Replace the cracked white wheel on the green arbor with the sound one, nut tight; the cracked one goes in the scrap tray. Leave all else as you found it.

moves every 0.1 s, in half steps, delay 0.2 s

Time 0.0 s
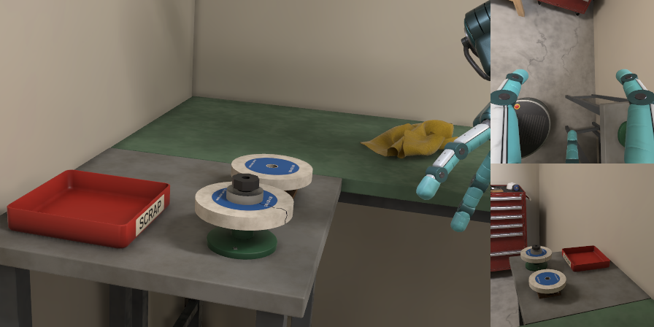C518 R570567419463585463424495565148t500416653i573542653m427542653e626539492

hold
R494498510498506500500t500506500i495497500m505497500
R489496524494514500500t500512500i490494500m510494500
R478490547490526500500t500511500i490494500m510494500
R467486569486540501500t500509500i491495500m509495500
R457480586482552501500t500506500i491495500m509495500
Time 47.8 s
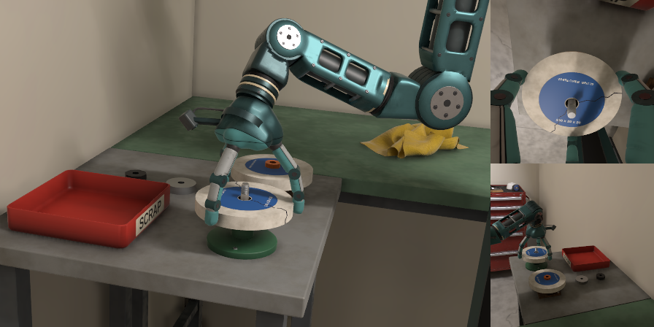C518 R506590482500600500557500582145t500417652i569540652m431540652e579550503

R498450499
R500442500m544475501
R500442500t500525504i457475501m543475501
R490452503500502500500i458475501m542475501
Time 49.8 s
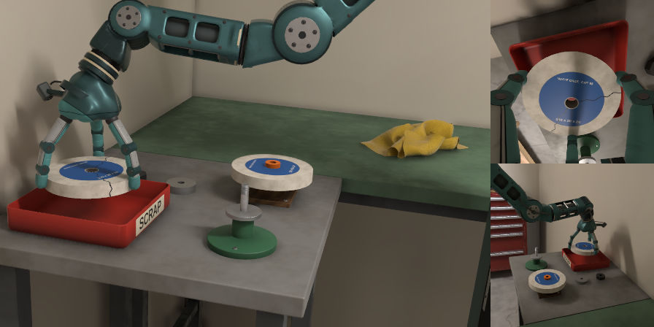C518 R442589499501600499584500555143t500419652i568539652m432539653e523526506

hold
R500494500
hold
R502496501
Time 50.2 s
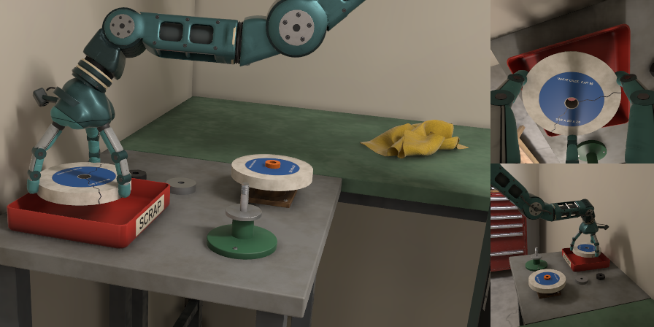C518 R441591499500600500586500551143t500419652i568539652m432539653e522525506

R503500499
R503510497
R503524497
R501538498
R500540500
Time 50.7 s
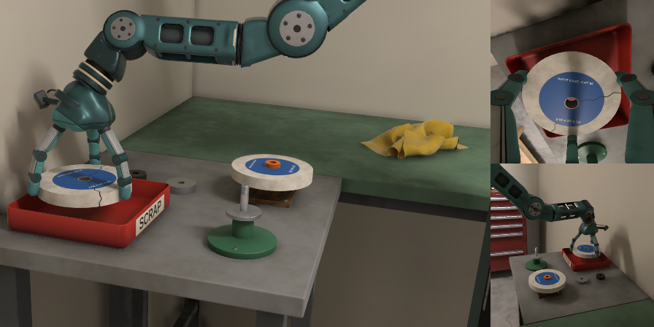C518 R441592499500600500586500552143t500419652i568539652m432539653e522526506

R499532502
R500524500t500511503i481489504m519488504
R500512500t500499500i500500501m500500501
R502504501i501500500m499500500
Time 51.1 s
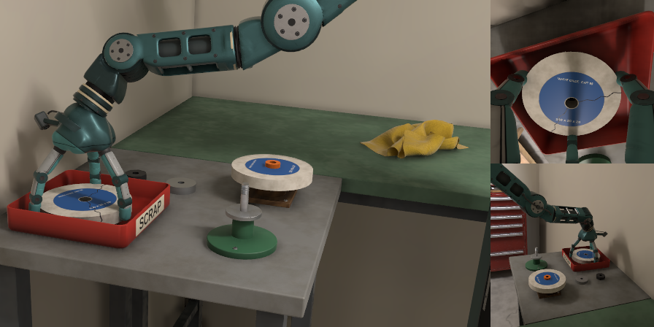C518 R441601499500600500586500552143t500419652i568539652m432539653e520523506

Rt500499500i501500500m499501500
Rt500499500i501500500m499500500
Rt500498500i501501500m499501500
Rt500494498i506504498m494503498
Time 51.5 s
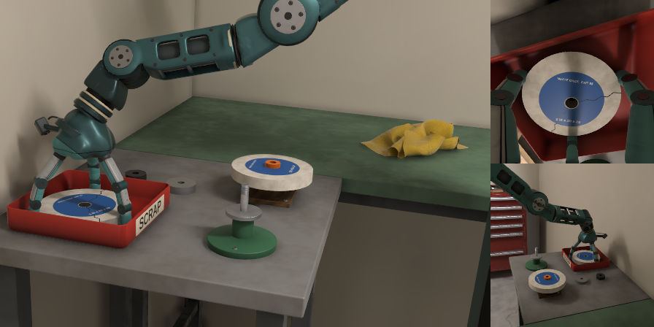C518 R441603499500600500586500552148t500416652i571541652m430541652e518521506

Rt500495498i505503498
Rt500498498
R501498498
R501486498t500501500
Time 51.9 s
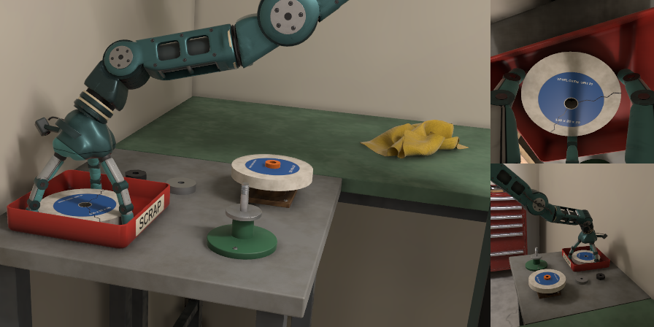C518 R441603499500600500586500552148t500411650i576544651m424544651e518522506

R500472500
R500456500
R504444501t500498499i502501499m498501499
R518446509500502500500t500494496i505503496m495503496
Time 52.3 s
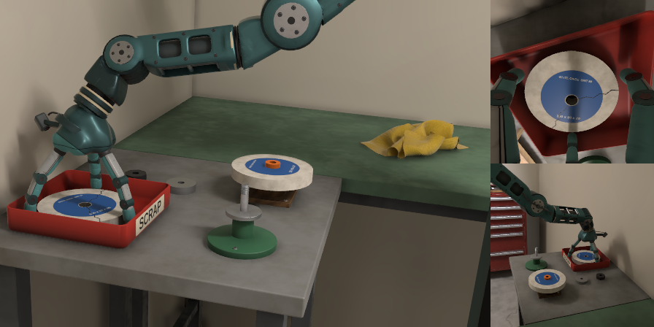C518 R441600499500600500586500552148t500412650i576544650m424544650e520523506

R538458518500506500500
R562468529501506498500t500496498
R580472536501508498500i502501499
R589478542501508498500
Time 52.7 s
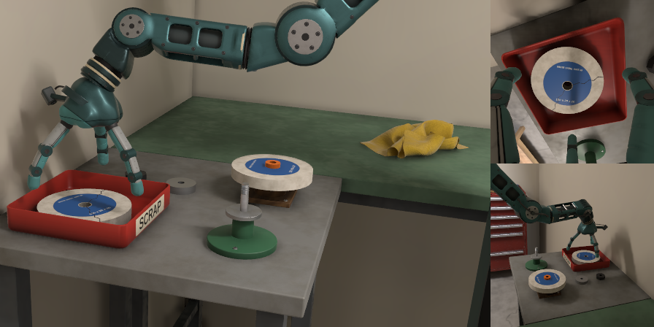C518 R445589501499600500587501550148t500407647i580546648m420546648e527530506

R591484542498508499500
R590488544498510499500
R592490545501510498500
R592490545501510498500
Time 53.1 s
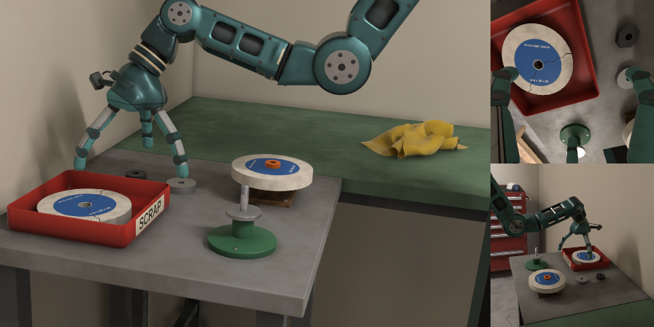C518 R463584509499600500589501545148t500405647i582547646m419547647e543541509

R591492542501510498500
R591492542501510498500
R590494544501510498500
R590496544501510498500
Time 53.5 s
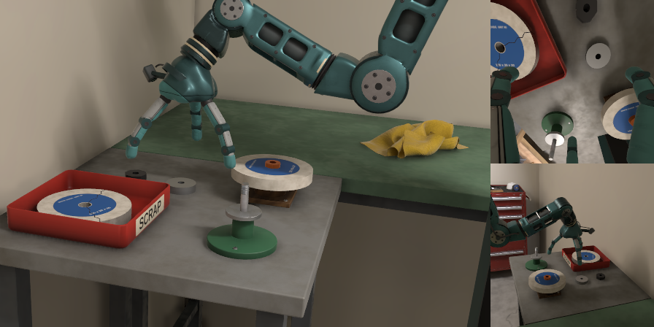C518 R483582518499600500592501538148t500405647i582547646m419547646e560547509

R590498544501510498500
R587500541501510498500
R580504538501508498500
R565510531501508498500
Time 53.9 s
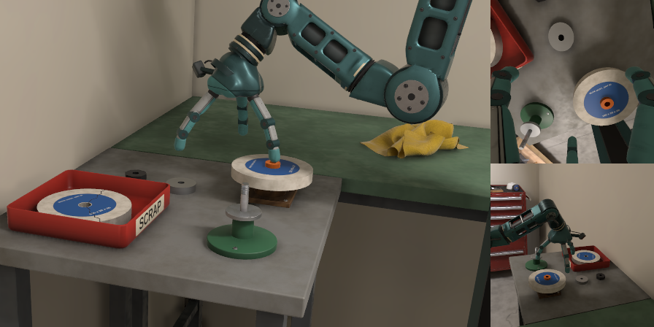C518 R502581528499600500595501531148t500405647i582547646m419547646e574550507

R551514523501508498500
R531516514501506498500
R514514507500506500500
R505510504
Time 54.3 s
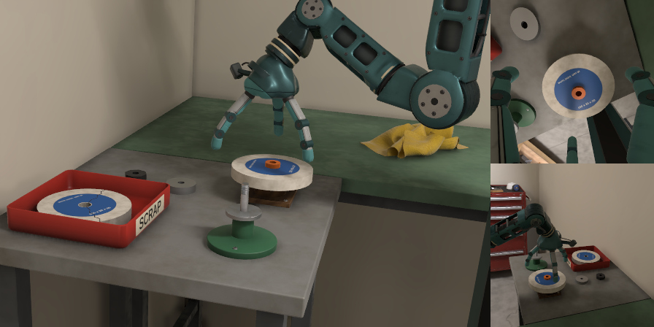C518 R517583535500600500597500525148t500405647i582547646m419547646e583550503

hold
hold
hold
R498516499t500502501i499499501m501499501
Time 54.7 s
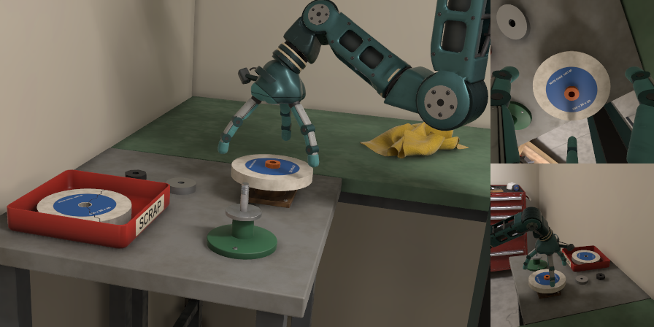C518 R519585536500600500597500522148t500405647i582547646m419547646e585550501

R498532499t500508504i492495504m507496504
R501540498t500504502i498499501m501499501
R501536498t500503501i497498502m503498501
R500526500t500510503i486492505m514492505
R500512500t500502502i498499502m503499503
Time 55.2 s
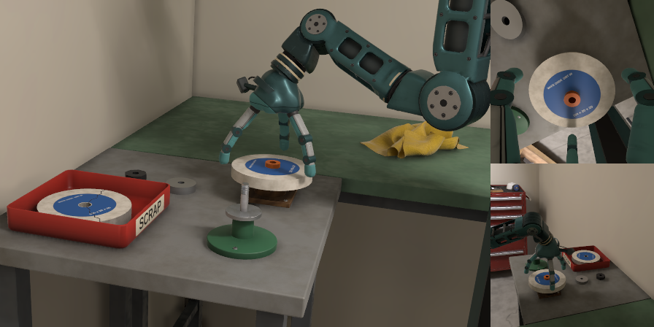C518 R519590536500600500597500522148t500411649i577545649m422545649e586550500

R500504500t500505503i496498503m504498503
Rt500506501i498499501m502499501
Rt500509501i498499501m502499501
Rt500505502i487492504m513492504
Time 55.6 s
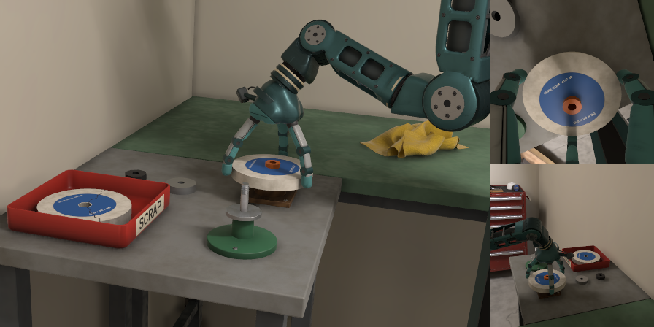C518 R519594535500600500597500522148t500415652i573542652m427542652e587550500

R500496500t500516505i471483505m530483506
R500482500t500529505i455474502m546474503
R499464497500498500500t500530504
R494446483500492500500
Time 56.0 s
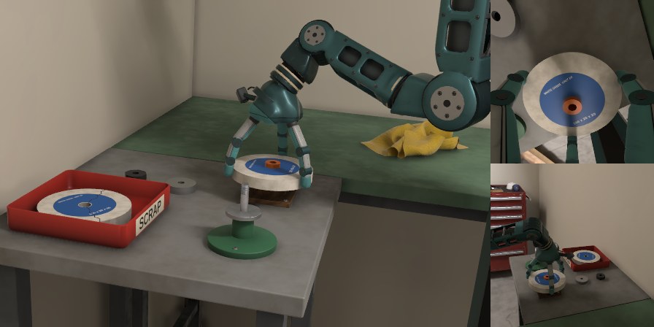C518 R519594535500600500597500522144t500419653i569540653m430540653e587550500

R489434460500482500500
R485440432500476500500
R479454413500472500500
R477466402500470500500
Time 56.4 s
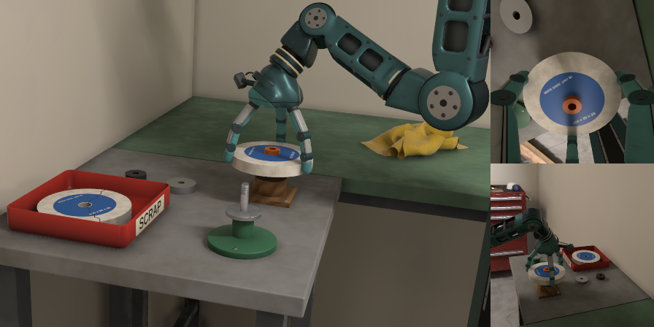C518 R518585531500600500596500529143t500420653i568540653m431540653e585550501

R476474399500468500500
R475480401497468501500
R475482401497466501500
R476486404498466499500
